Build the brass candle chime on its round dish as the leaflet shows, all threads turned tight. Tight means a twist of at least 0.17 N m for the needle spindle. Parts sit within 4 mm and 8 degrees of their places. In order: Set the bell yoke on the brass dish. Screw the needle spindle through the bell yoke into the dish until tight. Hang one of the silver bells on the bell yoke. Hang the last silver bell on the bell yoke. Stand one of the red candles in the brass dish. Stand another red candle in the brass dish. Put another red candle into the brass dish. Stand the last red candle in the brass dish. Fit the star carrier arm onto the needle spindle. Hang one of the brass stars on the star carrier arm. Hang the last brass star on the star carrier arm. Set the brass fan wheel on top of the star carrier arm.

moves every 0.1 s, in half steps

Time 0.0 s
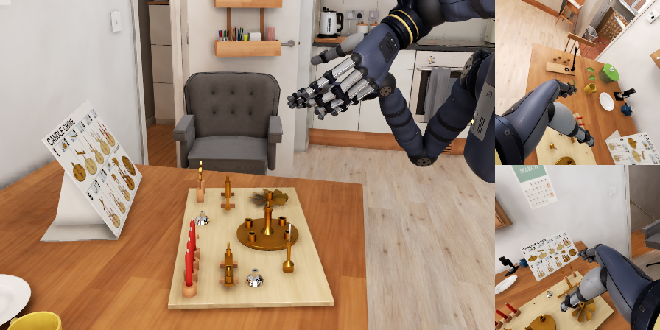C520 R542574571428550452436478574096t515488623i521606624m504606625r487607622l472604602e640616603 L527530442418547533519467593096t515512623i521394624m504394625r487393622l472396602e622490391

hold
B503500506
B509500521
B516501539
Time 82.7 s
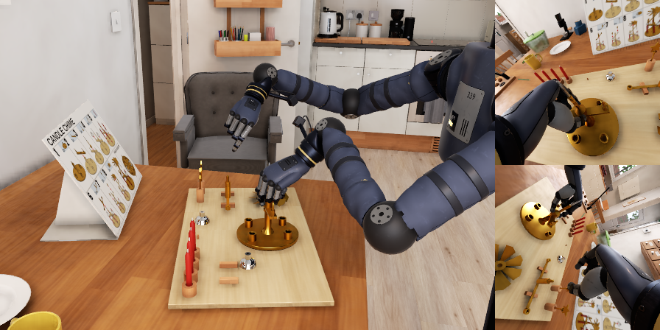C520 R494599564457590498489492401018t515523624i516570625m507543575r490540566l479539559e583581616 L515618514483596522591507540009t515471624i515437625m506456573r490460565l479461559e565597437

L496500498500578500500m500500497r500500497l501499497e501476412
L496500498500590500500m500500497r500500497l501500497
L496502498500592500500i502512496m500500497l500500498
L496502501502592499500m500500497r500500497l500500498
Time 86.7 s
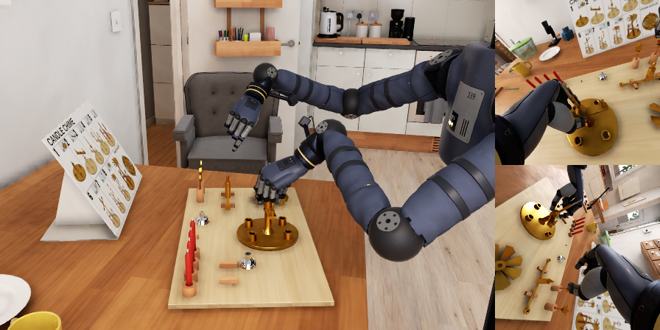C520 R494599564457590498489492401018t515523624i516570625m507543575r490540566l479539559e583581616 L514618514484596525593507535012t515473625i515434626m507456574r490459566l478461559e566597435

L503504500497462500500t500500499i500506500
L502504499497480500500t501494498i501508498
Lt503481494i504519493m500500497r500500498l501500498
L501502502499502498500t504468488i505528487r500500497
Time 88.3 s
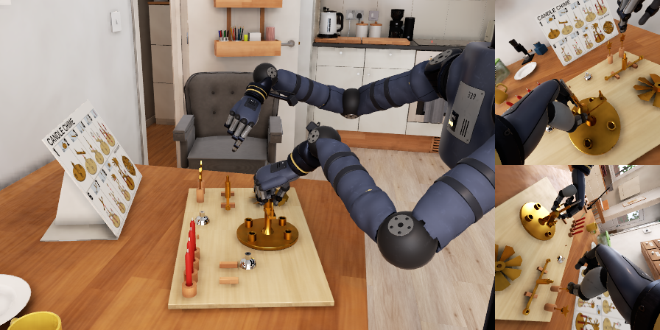C520 R494599564457590498489492401018t515523624i516570625m507543575r490540566l479539559e583581616 L514618512495596528599507492007t519469624i515439625m507456564r490458557l479460552e566593422

hold
hold
L501500502500500500500
hold
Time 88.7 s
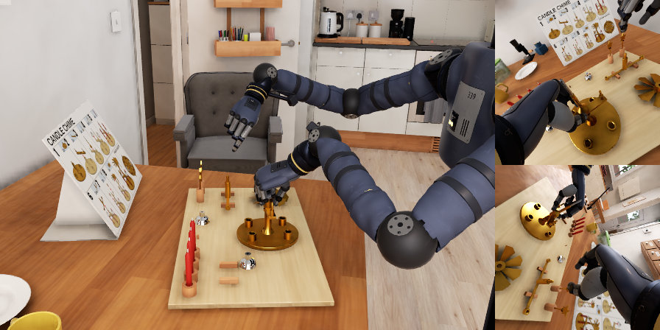C520 R494599564457590498489492401018t515523624i516570625m507543575r490540566l479539559e583581616 L514618512495596527599507493007t519468624i515439625m507455563r490458556l478459551e566593422

hold
hold
L500500500500500500500t496470486i506531484r500499499l500499500
hold
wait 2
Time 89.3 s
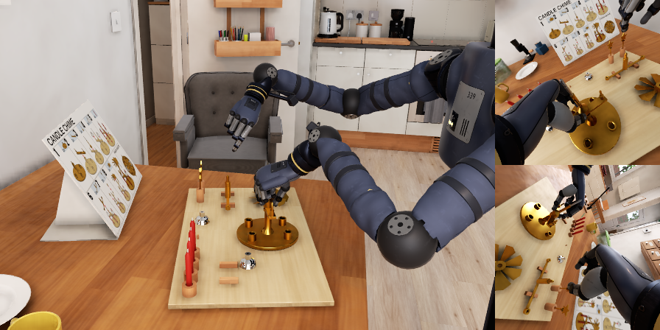C520 R494599564457590498489492401018t515523624i516570625m507543575r490540566l479539559e583581616 L514618512495596527599507493006t516468624i515439625m507455563r490457556l478458551e566594422

L500500500500500500500
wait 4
Lt498483494i503518493
Lt500498500i500502500
Lt500501500i500499500
Lt500502500i500498500
Lt500503499i500497499
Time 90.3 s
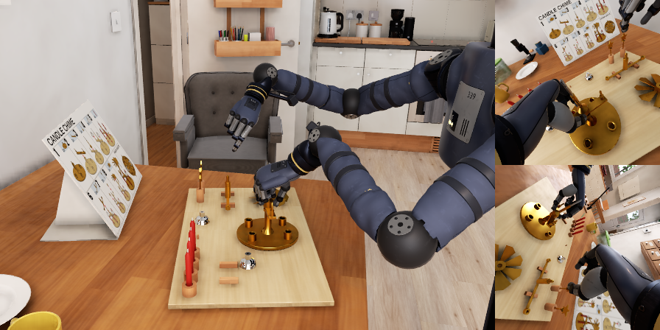C520 R494599564457590498489492401018t515523624i516570625m507543575r490540566l479539559e583581616 L514618512495596527599508493010t516471624i515436625m507455563r490457556l478458551e566594422

Lt499506500i500494500m500500502r500501502l500501501
Lt499506500i500493500m500502504r500502504l501502503
Lm500500506r500503505l501502506
Li500498500m499500506r500501506l501501503
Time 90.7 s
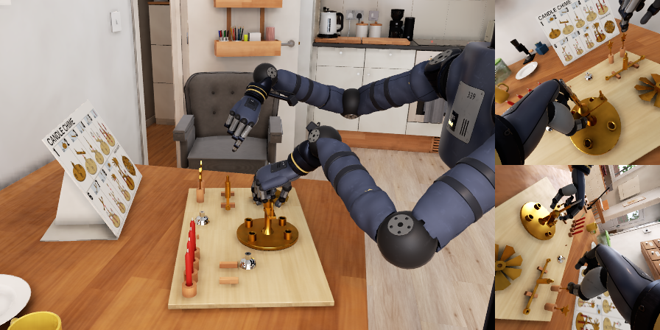C520 R494599564457590498489492401018t515523624i516570625m507543575r490540566l479539559e583581616 L514618512495596527599508493019t516477624i515429625m507456567r490459560l478460554e566594422

Lm499500506l500500502
Lm500500502r500500504l500500502
Lm500500502r500500502
Lm500500502r500500502
Ll501500502
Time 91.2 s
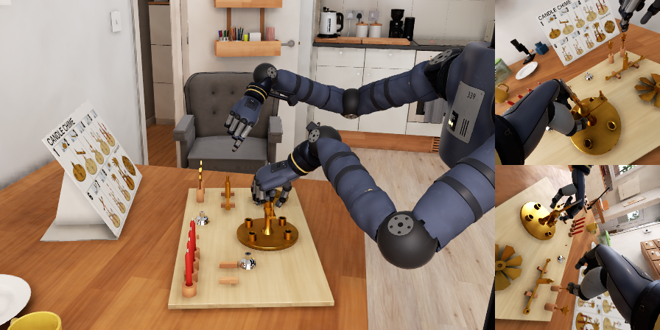C520 R494599564457590498489492401018t515523624i516570625m507543575r490540566l479539559e583581616 L514618512495596527599507493020t515478624i515429625m506456574r490460566l479461559e566594422

hold
Lm500500501
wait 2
L500498507500502500500t500499500i500501500
L502498513502504499500t500492499i501508499m500500498r500500499l500500499
L502498513t500497500i500504500m500500501r500501500l500501500
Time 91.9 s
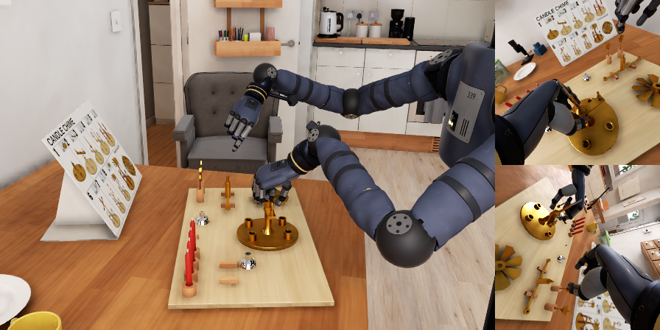C520 R494599564457590498489492401018t515523624i516570625m507543575r490540566l479539559e583581616 L514618514496596528599507492014t515473623i516433625m506456573r490460566l479461559e566594423

L502500509t499498501i499503501m500500501r500500501
L501500504t499499501i499502501m500500501r500500501l500500501
Lt500497500i500505500
L500500500500502500500t500495500i500507500
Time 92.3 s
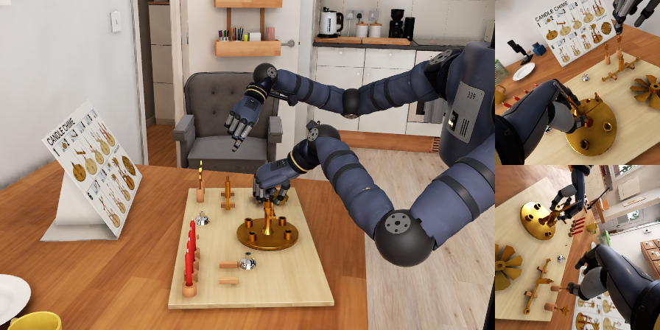C520 R494599564457590498489492401018t515523624i516570625m507543575r490540566l479539559e583581616 L514618515496596528599507491011t515472624i515435626m506457574r490460567l478461560e566594424

L500498500500506500500i500502499
L500498500500512500500t500495499i501508498r500500499
L500500500500518500500t502482494i504520493m500500497r500500497l501500498
L498500501500528500500t503471488i506531486
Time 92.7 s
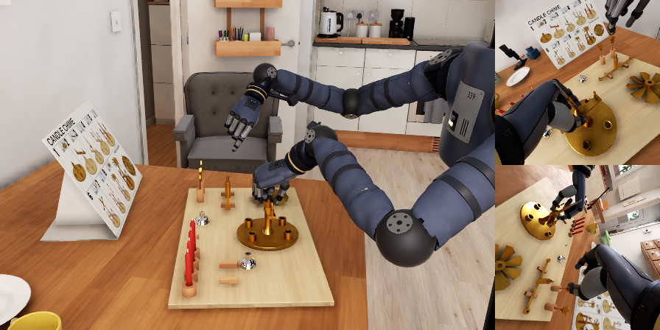C520 R494599564457590498489492401018t515523624i516570625m507543575r490540566l479539559e583581616 L514618515499596528598507481008t516470624i516437626m506456573r490460565l479461559e566593422

L498498501502536499500t503468486i506533484m500500497r500500497l501500497
L498498501502540499500i506533484m500500497r500500497
L498498501500538500500m500500497r500500497l501500497
L500498503501532502500m500500497r500500497
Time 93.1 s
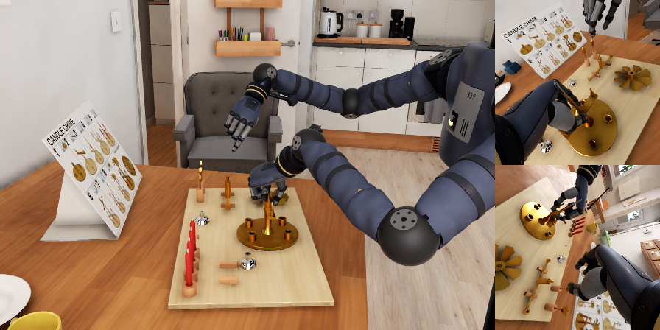C520 R494599564457590498489492401018t515523624i516570625m507543575r490540566l479539559e583581616 L514618515507596527589506455007t519469624i515438625m507456569r490460561l479461555e565589418

L501498502501524502500t498468486m500500497r500500497l500500498
L500498500500516500500m500500497r500499497l500500498
hold
L498498497500502500500i506530485m500500497r500499498l500499498
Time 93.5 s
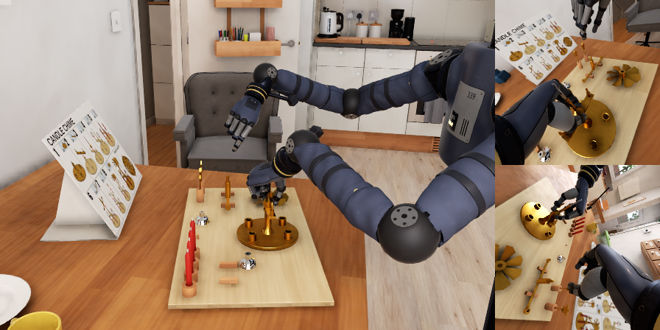C520 R494599564457590498489492401018t515523624i516570625m507543575r490540566l479539559e583581616 L515618515510596527584507446005t517468624i516440625m507456566r490459558l479461553e565588417

hold
hold
Lt499476491i504523490m500499499r500499499
Lt499492498i501508498m500499500r500499500
Lt500501500i499499500m500500501r500500501
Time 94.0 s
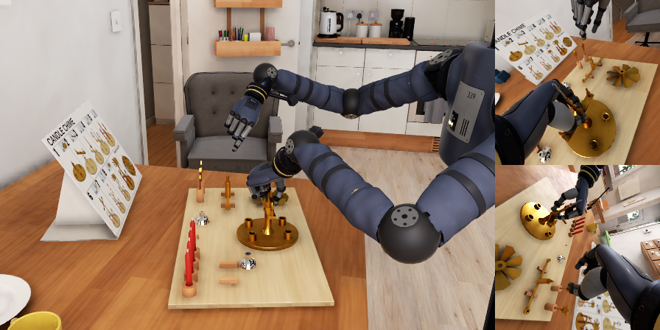C520 R494599564457590498489492401018t515523624i516570625m507543575r490540566l479539559e583581616 L515618515510596527584507446006t517469624i518441625m507455564r490458557l479460552e565588417

Lt500502500i498498500
Lt500503500i499497500r500501500
Lt500503500i499496500
Lt498507500i499491500m500500502r500501504l500500503
